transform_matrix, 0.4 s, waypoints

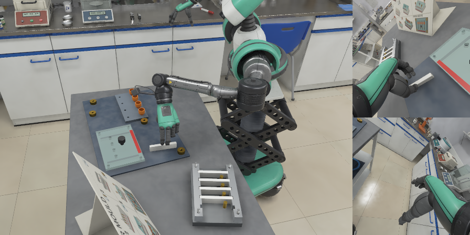R 390 -309 206, 0 0 -100, 100 0 0, 96, tips 15 -12 123, 21 106 124, 4 106 125, -13 107 122, -28 104 102. L 446 496 63, 0 1 -100, 26 -97 -1, 23, tips 15 -28 124, 24 -66 125, 6 -66 125, -10 -41 66, -21 -39 60. Base. Camera 398 1368 844, 0 -79 -61, -100 -2 3
right matrix: 0.001 1.000 -0.001 0.390 1.000 -0.001 -0.001 -0.309 -0.001 -0.001 -1.000 0.206; gripper: 0.096; thumb: 0.015 -0.012 0.123; index: 0.021 0.106 0.124; middle: 0.004 0.106 0.125; ring: -0.013 0.107 0.122; little: -0.028 0.104 0.102
left matrix: 0.966 0.257 -0.002 0.446 0.257 -0.966 0.008 0.496 0.000 -0.009 -1.000 0.063; gripper: 0.023; thumb: 0.015 -0.028 0.124; index: 0.024 -0.066 0.125; middle: 0.006 -0.066 0.125; ring: -0.010 -0.041 0.066; little: -0.021 -0.039 0.060
base: 0.000 0.000 0.000

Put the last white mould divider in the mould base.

right matrix: 0.001 1.000 0.000 0.390 1.000 -0.001 -0.001 -0.309 -0.001 0.000 -1.000 0.206
left matrix: 0.966 0.259 0.001 0.448 0.259 -0.966 0.004 0.495 0.002 -0.003 -1.000 0.032; little: -0.021 -0.039 0.059
